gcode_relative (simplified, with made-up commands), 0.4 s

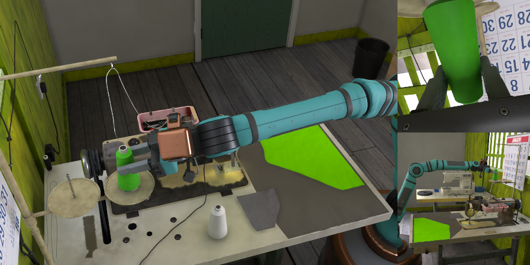R 648 804 407, 71 66 -25, -68 74 0, 42. Camera 111 1227 1077, 45 -60 -66, -80 -60 -1

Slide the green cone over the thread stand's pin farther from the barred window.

G91 G1 X0.0 Y0.0 Z0.0 A0.0 B0.0 C0.0 S74.5
